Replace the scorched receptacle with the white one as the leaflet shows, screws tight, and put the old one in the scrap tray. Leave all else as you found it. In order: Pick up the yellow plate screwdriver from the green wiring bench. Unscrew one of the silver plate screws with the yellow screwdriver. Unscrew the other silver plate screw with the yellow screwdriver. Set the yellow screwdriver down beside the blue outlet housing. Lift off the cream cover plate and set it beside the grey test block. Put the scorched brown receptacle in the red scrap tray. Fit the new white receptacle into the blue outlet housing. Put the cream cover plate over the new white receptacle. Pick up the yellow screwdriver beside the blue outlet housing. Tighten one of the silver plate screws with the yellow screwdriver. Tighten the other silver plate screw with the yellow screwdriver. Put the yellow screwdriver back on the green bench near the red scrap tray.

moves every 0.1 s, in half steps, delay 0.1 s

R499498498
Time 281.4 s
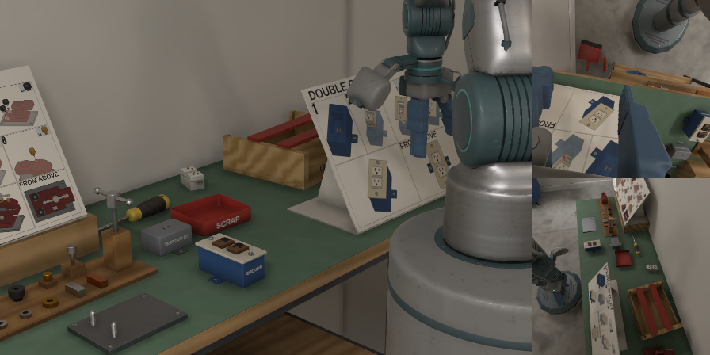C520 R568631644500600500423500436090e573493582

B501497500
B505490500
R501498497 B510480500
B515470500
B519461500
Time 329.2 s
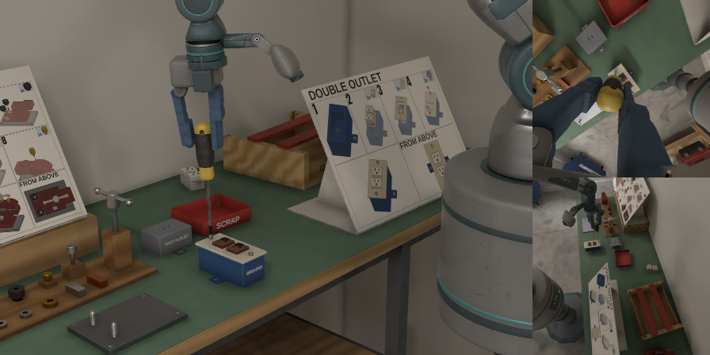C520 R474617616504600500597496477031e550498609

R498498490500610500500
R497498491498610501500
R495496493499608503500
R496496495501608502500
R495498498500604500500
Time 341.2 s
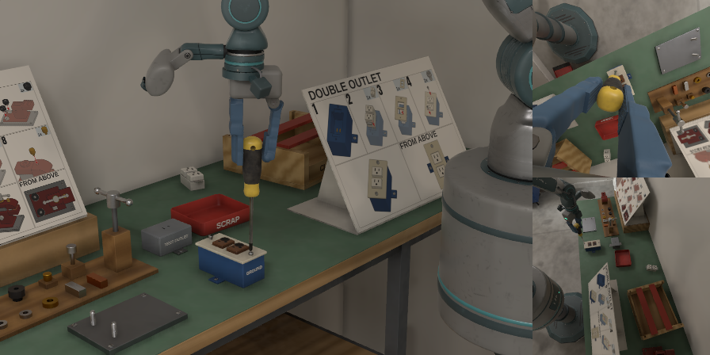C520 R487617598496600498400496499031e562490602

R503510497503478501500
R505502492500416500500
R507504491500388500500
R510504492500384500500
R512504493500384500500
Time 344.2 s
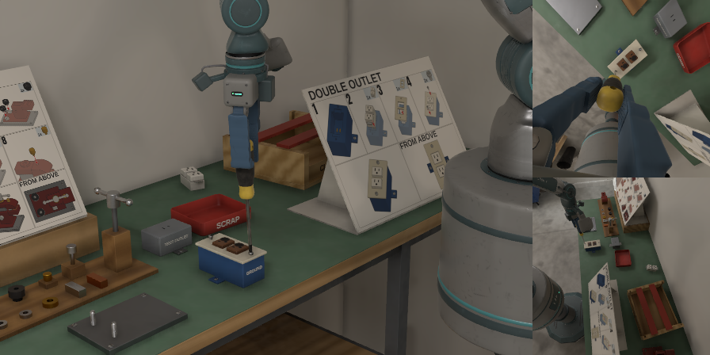C520 R489618601500600504526496596031e562490601

R513496495497604499500
R509498495498606501500
R510498492500608500500
R509496490499608498500
R507496491499606498500
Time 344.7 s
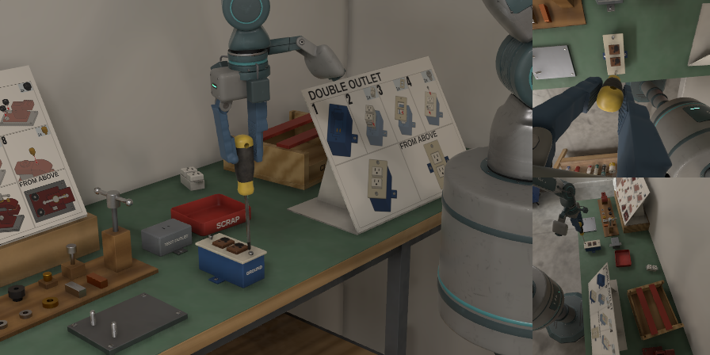C520 R492617600503600503594496533031e562490601

R503498490500606500500
R503498490498606501500
R502496489498606501500
R499496492500606500500
R497498492501606502500
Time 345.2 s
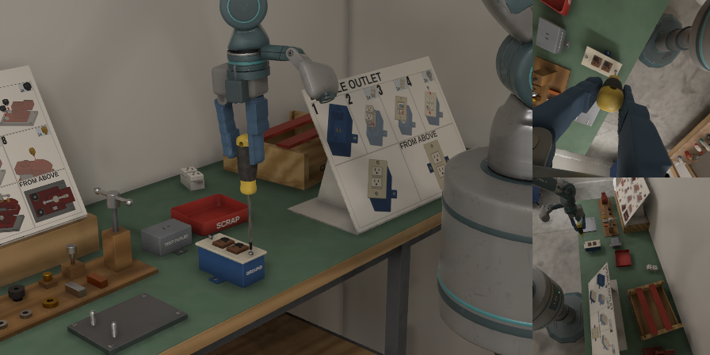C520 R492617597504600498577495437031e562490601

R495498493499606503500
R494496494499606503500
R493496498500606500500
R493496498500606500500
R494498500501606502500
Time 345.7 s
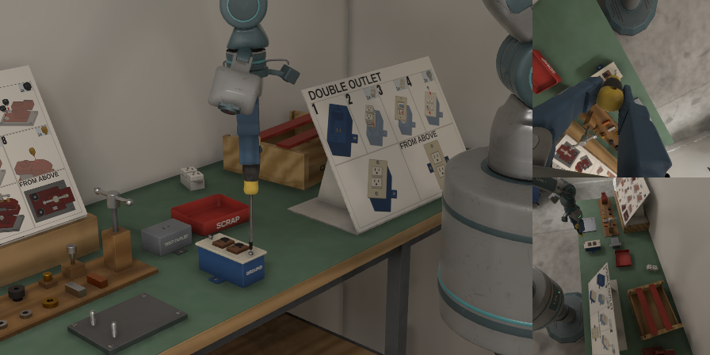C520 R490617596501600495486496401031e562490602

R494498502501606502500
R495496504501606502500
R496496506503608501500
R496496508502608499500
R499498509500602500500
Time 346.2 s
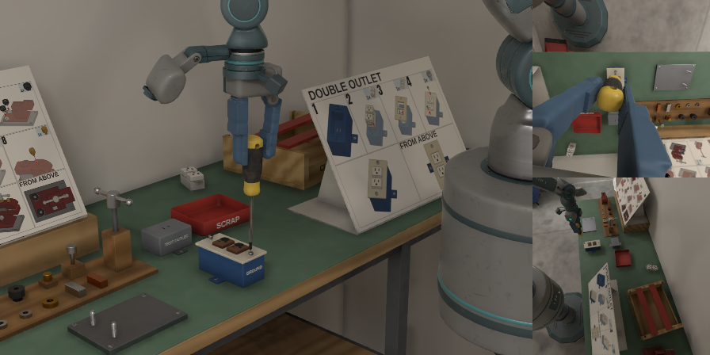C520 R488617597497600497408496461031e562490601

R501506508501580502500
R504514505503546501500
R503510497502478499500
R505502490500414500500
R509502490500386500500
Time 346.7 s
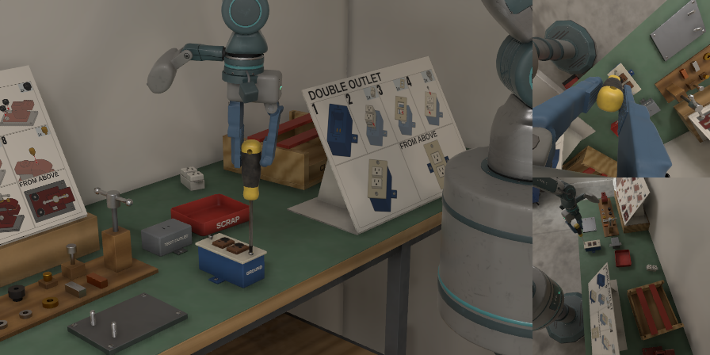C520 R487619598496600499400496509031e561491601

R510502492500380500500
R511502494500380500500
R513502495500380500500
R514502497500380500500
R513502500500382500500
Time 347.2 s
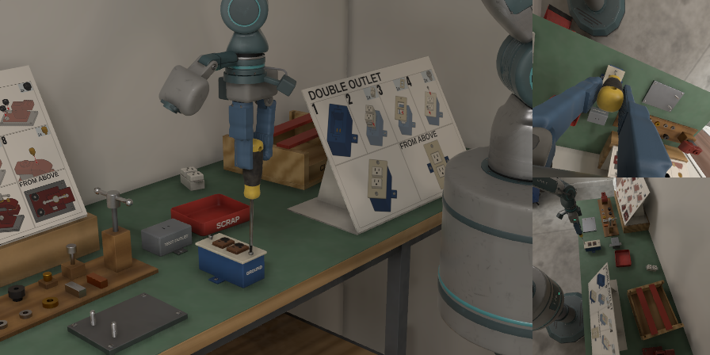C520 R489619596499600496448496415031e561491601

R513502502500382500500
R512502504500388500500
R508502504500430500500
R504502501
R504502499501494502500
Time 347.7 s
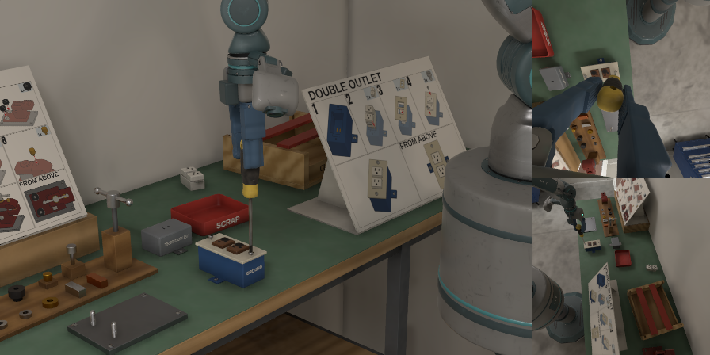C520 R491619596503600496539496408031e561491601

R504502499501498502500
R503502501500498500500
R503502503500464500500
R508502505501418502500
R509502507501392502500
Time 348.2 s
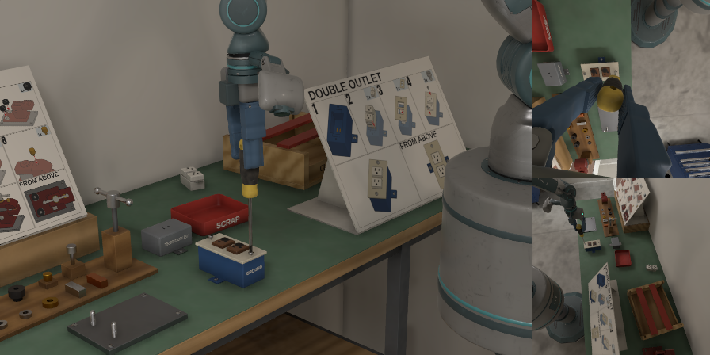C520 R491619596504600497550496414031e561491601

R505502509501384502500
R503502509500384500500
R502502510500384500500
R499502509501384502500
R498502507501384502500
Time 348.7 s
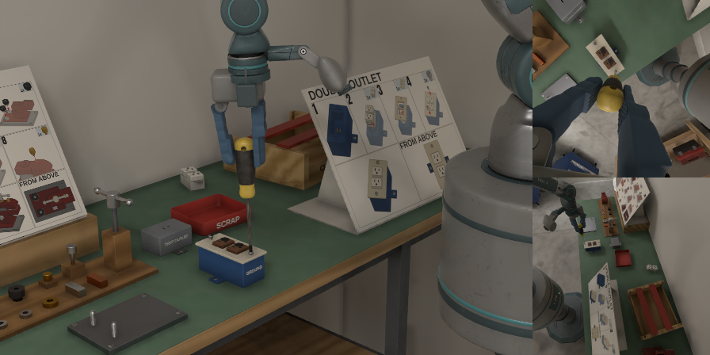C520 R492619599504600501600496501031e561491601

R496502506501384502500
R493502505501384502500
R492502503500384500500
R492502501500388500500
R498496501499434503500
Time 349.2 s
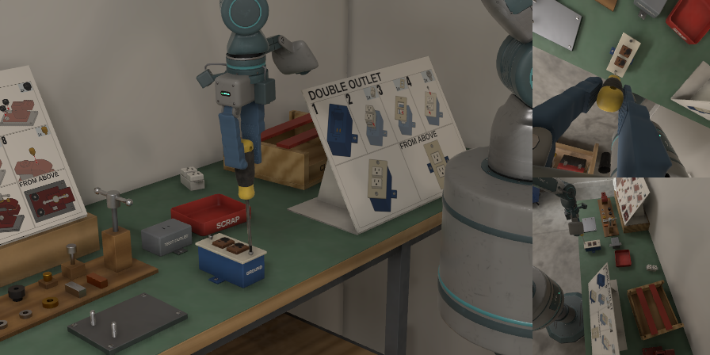C520 R490619601502600504545495589031e561491601

R504488501499498503500
R510484498501554502500
R512488498500588500500
R513496495500602500500
R511498494500606500500
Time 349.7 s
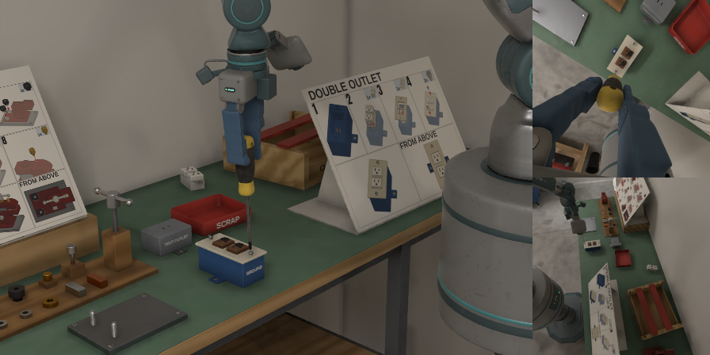C520 R491617601501600504553496585031e562490601

R510498492499606498500
R508496493497606499500
R507496491498606501500
R507498489500606500500
R503498490500606500500
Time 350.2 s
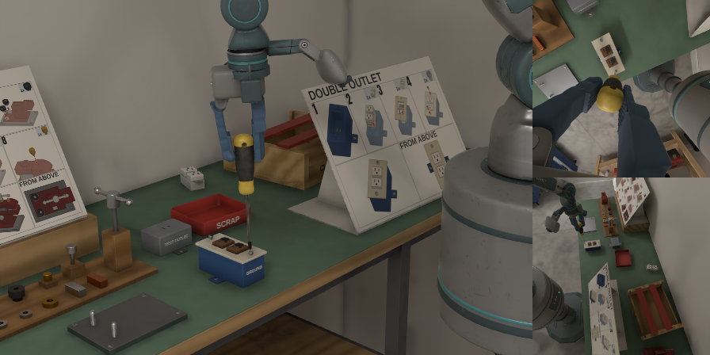C520 R492617599504600501600496499031e562490601

R500498489498606501500
R498496490498606501500
R497496492500606500500
R495496493500608500500
R495498493501608502500
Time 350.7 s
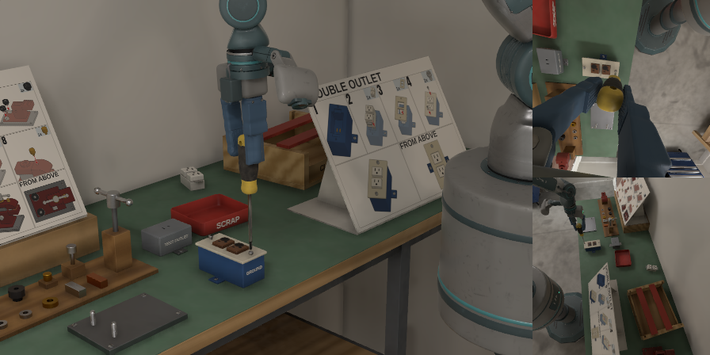C520 R492617596504600497551495414031e562490601

R494498496501606502500
R493496498501606502500
R492496501501606502500
R494496502501606502500
R495496504501606502500
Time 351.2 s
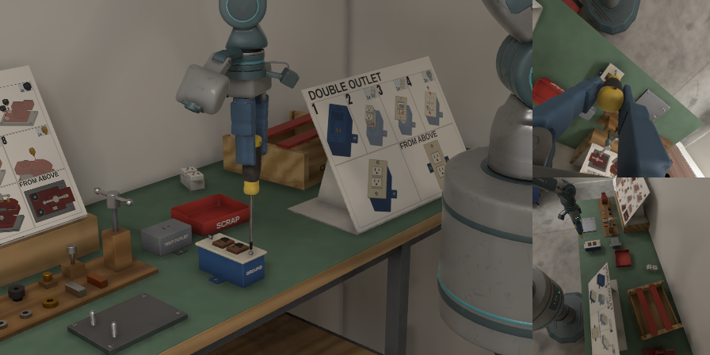C520 R489617596500600496453496412031e562490601

R496496506501606502500
R496498508501606502500
R499498509502606499500
R501504508502588499500
R502512506501560502500
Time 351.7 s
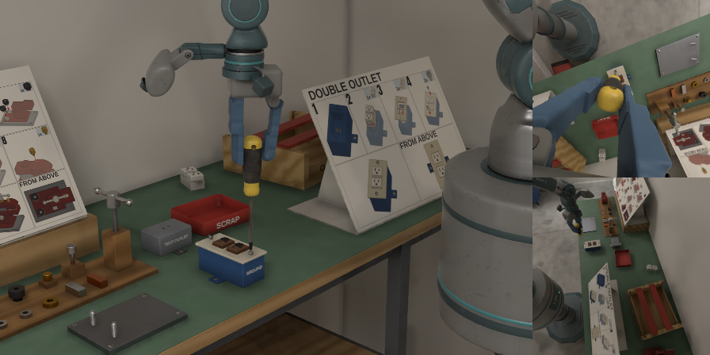C520 R487617597496600498400496494031e562490602

R504510499501500502500
R504502492500430500500
R505502490500392500500
R509502490500384500500
R512502491500384500500
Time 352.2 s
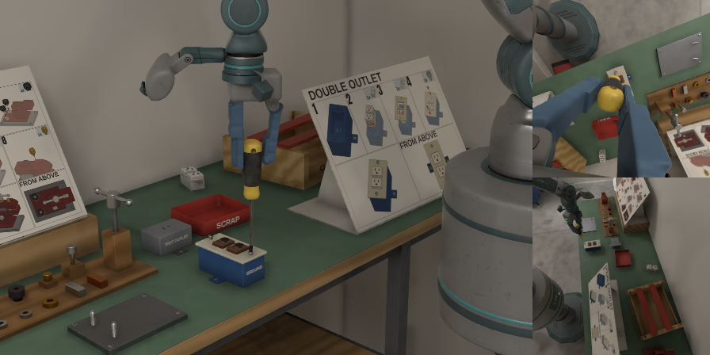C520 R487619597496600498404496473031e561491601

R513502495500382500500
R512502498500382500500
R513502500500384500500
R513504502501384502500
R512504504501382502500
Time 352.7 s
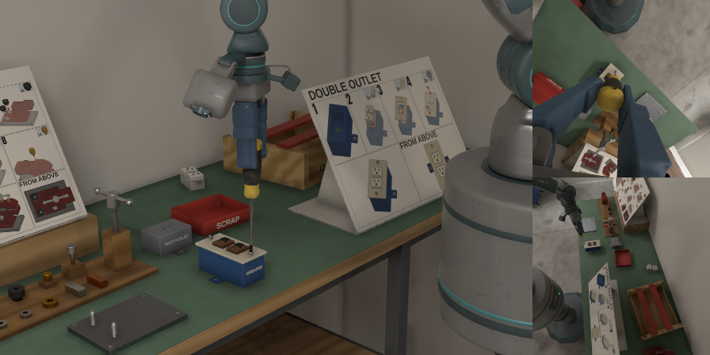C520 R490619596501600496480496402031e561491601

R510504505501382502500
R509504507501382502500
R507504508501382502500
R505504509501384502500
R503504509501384502500
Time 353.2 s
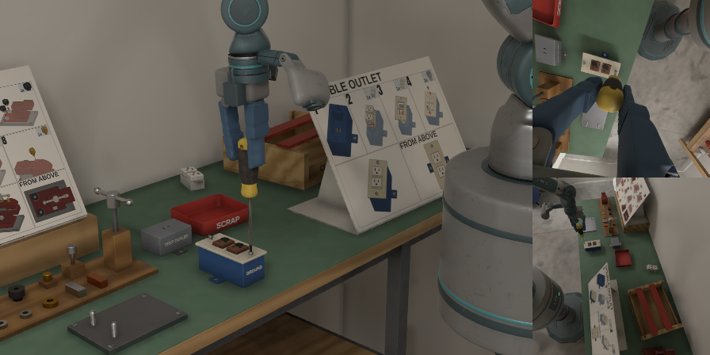C520 R492619597504600498579496438031e561491601

R502504510501382502500
R499504509501382502500
R496504508501382502500
R496504506501384502500
R493504505499384503500
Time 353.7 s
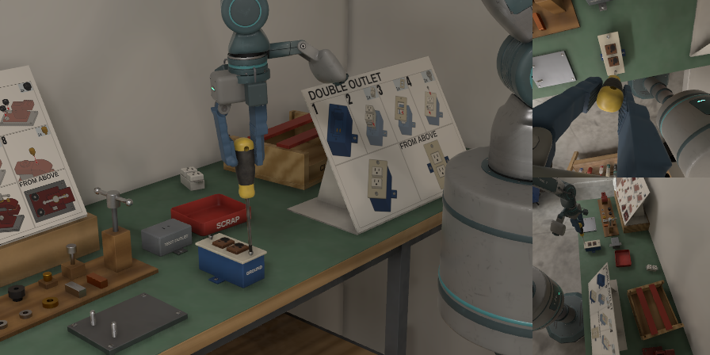C520 R492619600504600503590496542031e561491601

R492504503499382503500
R492504501499384503500
R496504499501418502500
R501504497501466502500
R504504499499492503500
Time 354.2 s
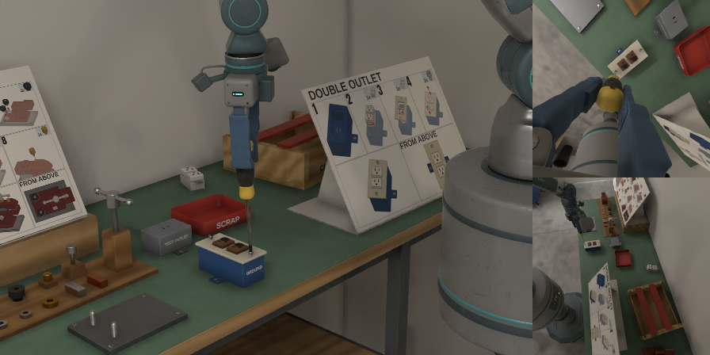C520 R489619601500600504514496599031e561491601

hold
hold
R504494499500518500500
R506486498500542500500
R510484498501570502500
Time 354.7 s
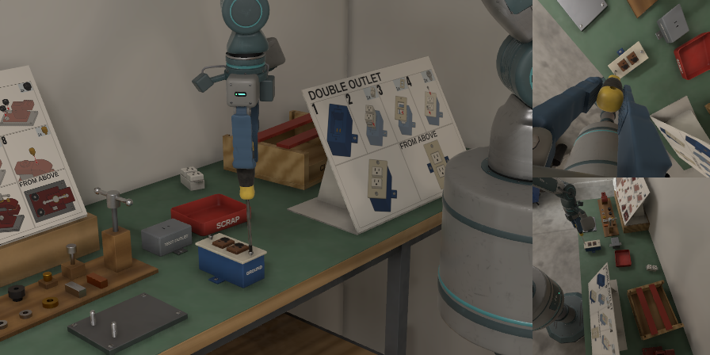C520 R489618601500600504516496599031e561491601

R514490497501594502500
R513496495500606500500
R511498494497606499500
R510498492497606499500
R510496492500606500500
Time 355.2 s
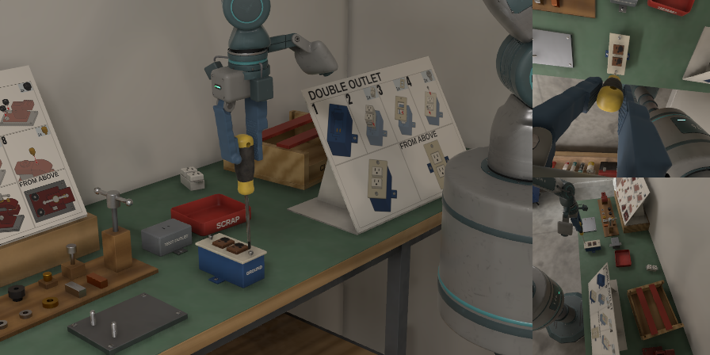C520 R491617600502600503586496552031e562490601

R507496491500606500500
R505498490498606501500
R500498489498606501500
R500498489498606501500
R498496490498606501500
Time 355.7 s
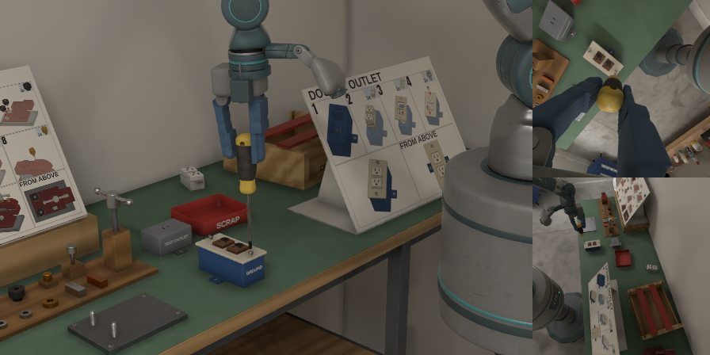C520 R492617598504600499589496454031e562490601

R497496492500606500500
R495496493500608500500
R494498496500608500500
R495498498499606503500
R493496498501606502500
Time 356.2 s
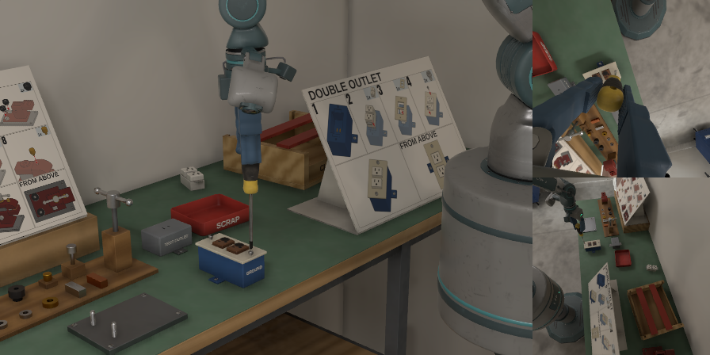C520 R490617596502600496506496400031e562490601

R494496500501606502500
R492498503501606502500
R496498506501606502500
R496496506500606500500
R496496508500606500500
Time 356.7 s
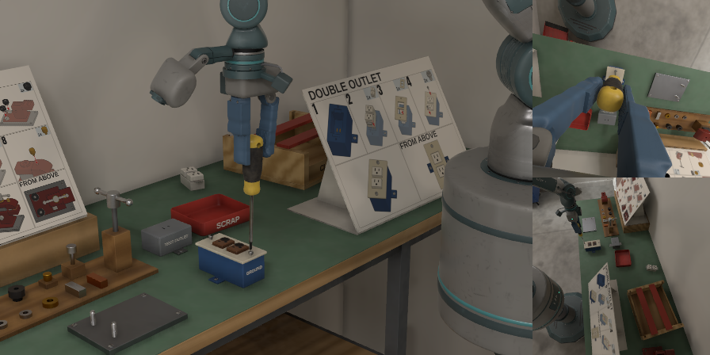C520 R488617596497600496418496442031e562490602

R499498509502602499500
R503506508503580501500
R503512503503546501500
R503508497502478499500
R504502492500414500500
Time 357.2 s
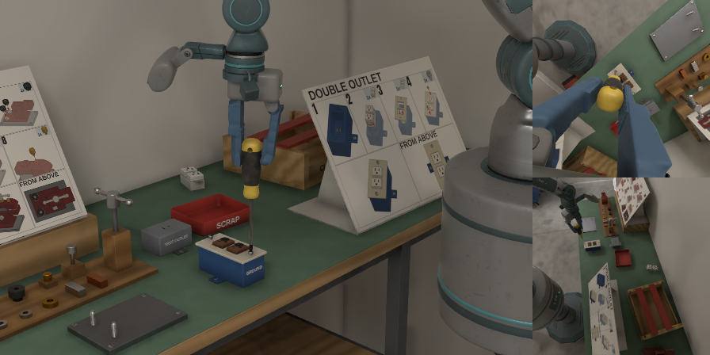C520 R487619598495600499402495518031e562490601

R507502491500386500500
R510502492500382500500
R512502491500382500500
R513502495500380500500
R514502497500380500500
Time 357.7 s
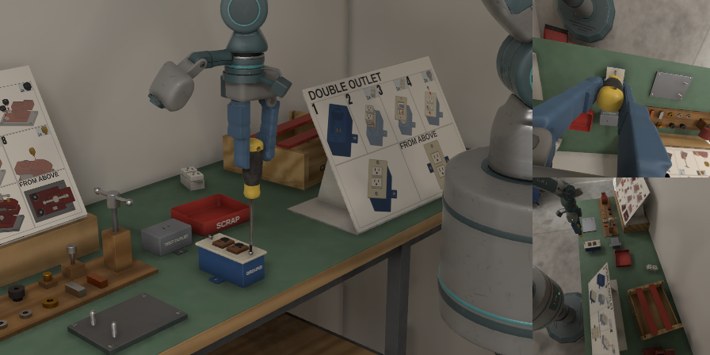C520 R488618596498600496429496429031e561491601

R515502499500380500500
R513502502500380500500
R512502504500390500500
R508502504500432500500
R504502501501474502500
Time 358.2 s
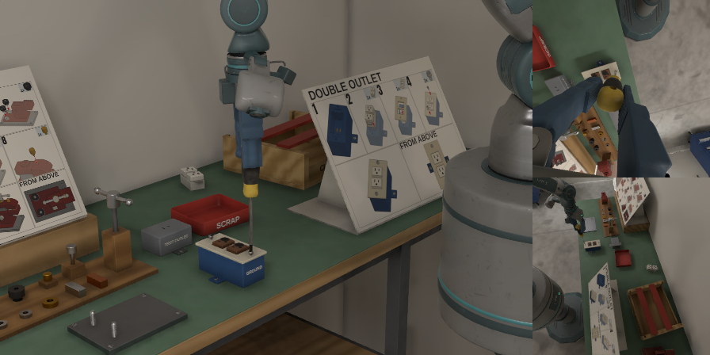C520 R491618596503600496531496405031e561491601

hold
hold
R506502504500450500500
R507502508500402500500
R508502510501386502500
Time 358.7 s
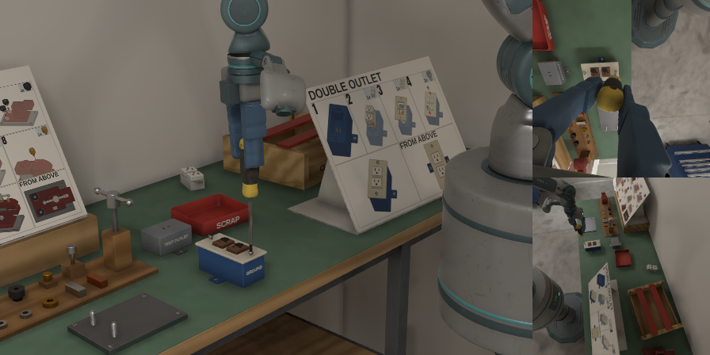C520 R492618596503600497554496416031e561491601

R505502509501386502500
R503502509501384502500
R500502511500384500500
R497502510500384500500
R496504508501384502500
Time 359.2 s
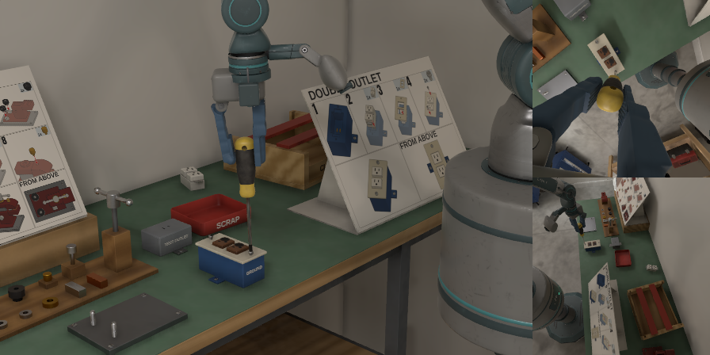C520 R492618599504600501600496508031e561491601

R496504506501384502500
R495504504501386502500
R494504502501386502500
R494502500499396503500
R500494500499450503500
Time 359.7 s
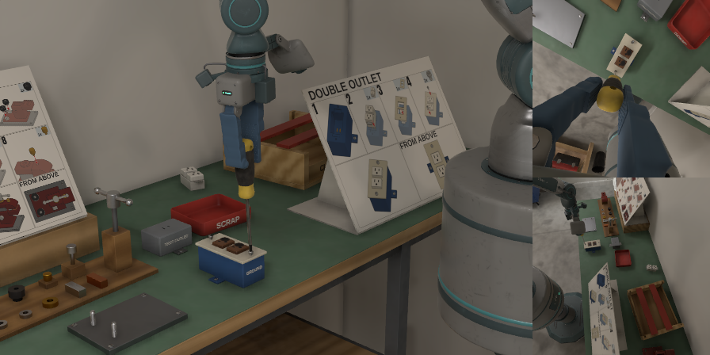C520 R490618601501600504540496592031e561491601

R506486498501516502500
R510484498501568502500
R512492498500596500500
R511498496499606498500
R511498494497610499500
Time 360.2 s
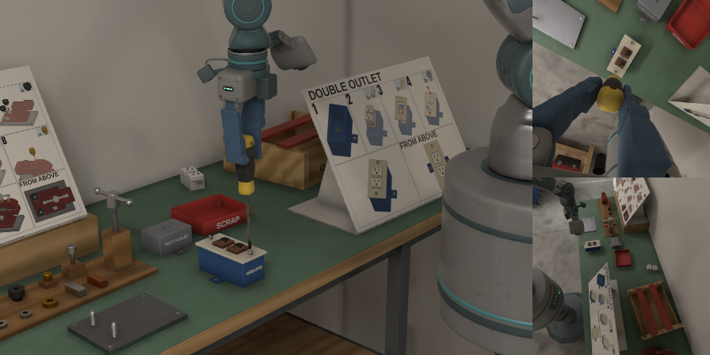C520 R491617601501600504559496581031e563490601

R510496492498610501500
R509496490500608500500
R507496489499608498500
R504498488497608499500
R503498490498608501500
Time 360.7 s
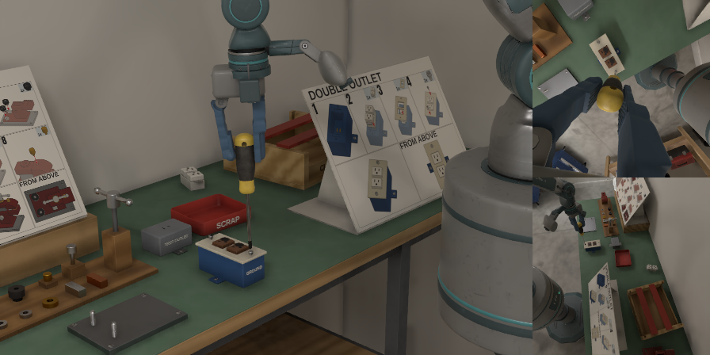C520 R492617599504600501599496490031e562490601

R501498491500610500500
R498496490500610500500
R497496491500608500500
R494496494501608502500
R494498496501604502500
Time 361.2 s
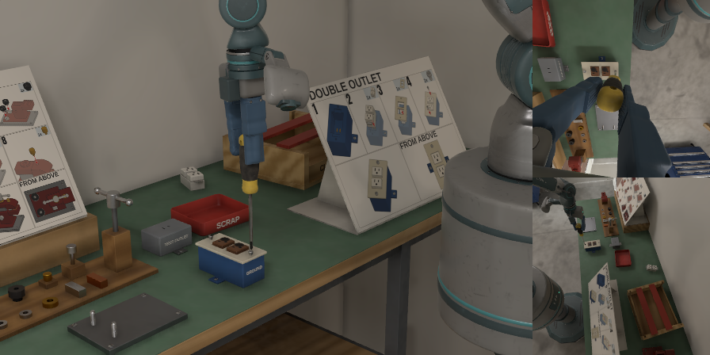C520 R491617596504600497541495409031e562490601

R497506497499582503500
R499514498499546503500
R504510501501478502500
R511504500500416500500
R512504504500388500500
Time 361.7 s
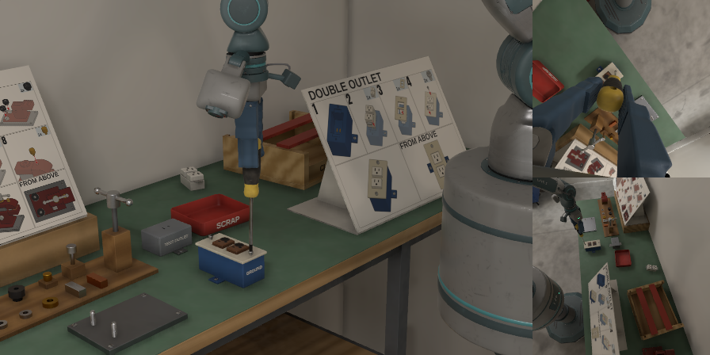C520 R490618596501600496492496400031e561491601

R511504507500382500500
R509504507500382500500
R508504510500382500500
R506504511499382503500
R504504511499382503500
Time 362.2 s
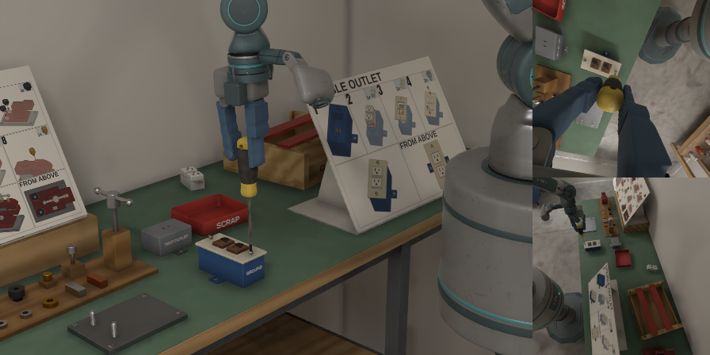C520 R492618597504600499584496446031e561491601

R502504510501382502500
R498504507501384502500
R496504506501384502500
R494504506501390502500
R497504503501430502500
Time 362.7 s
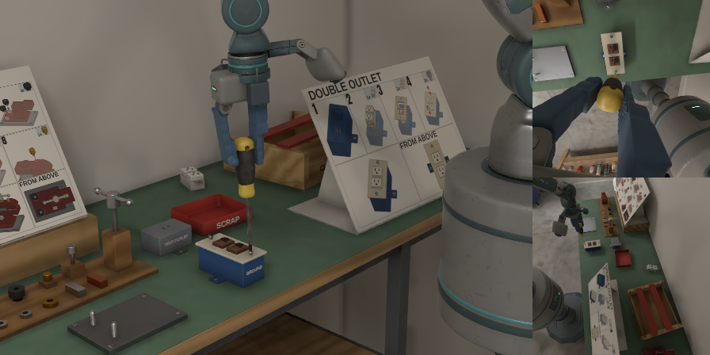C520 R492618600503600503587496550031e561491601

hold
R504504499499494503500
hold
hold
R502484499500500500500
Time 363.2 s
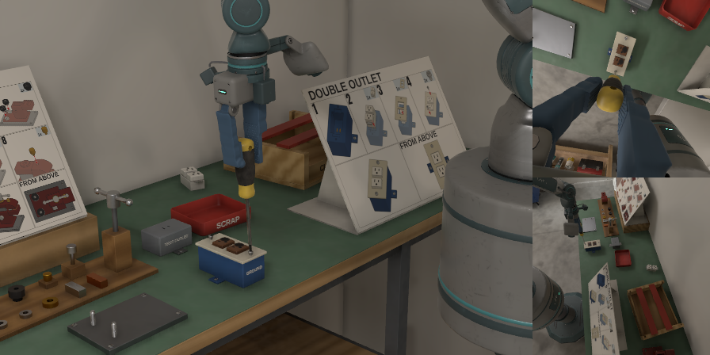C520 R491618601502600504567496574031e561491601

R500466500501508502500
R491450503502534506500
R482448504505562507500
R475466503505580509500
R473488501505588513500
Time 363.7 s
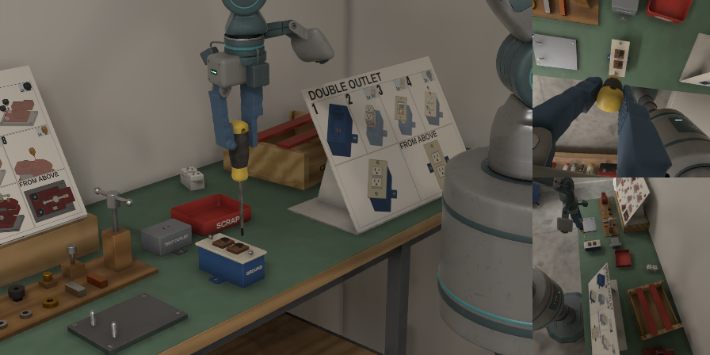C520 R488610601500600505584497554031e565488601

R471502502504592516500
R469506503504592516500
R467508503504592516500
R465508502504592516500
R465510502504592518500
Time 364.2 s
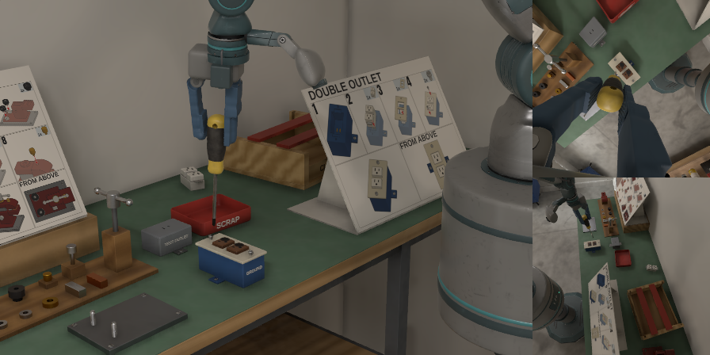C520 R479610602494599512595509471031e561491600

R465512502502590518500
R465514498497590522500
R468516494495588527500
R469516492495588527500
R468516493493588528500
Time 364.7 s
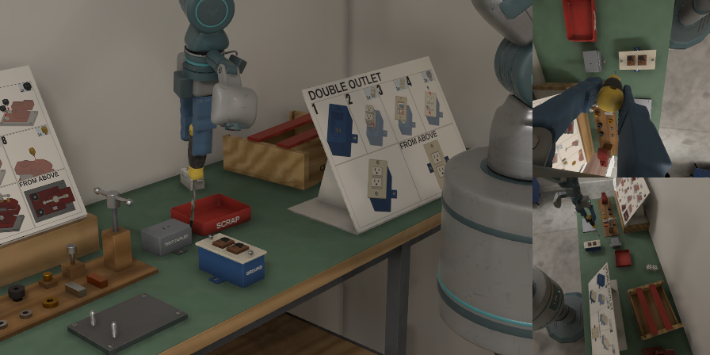C520 R469615602490598519536521409031e553496597

R466518495493588528500
R468518499496588529500
R468522501496586529500
R470528500493582528500
R474544499492574526500
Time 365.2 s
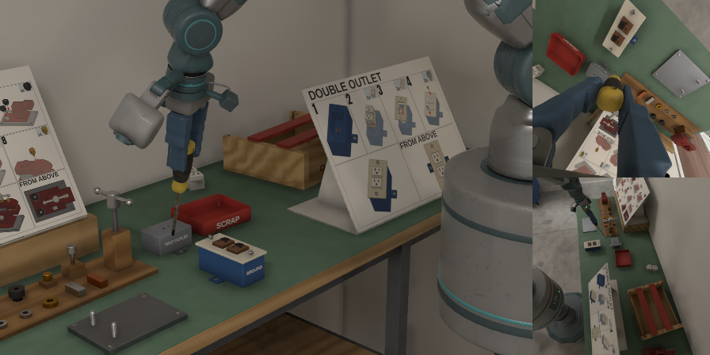C520 R459621601484596525452514414031e546501595

R480556497494560524500
R490556497497534514500
R502544495500512506500
R517536477501504504500
R531534457503502503500
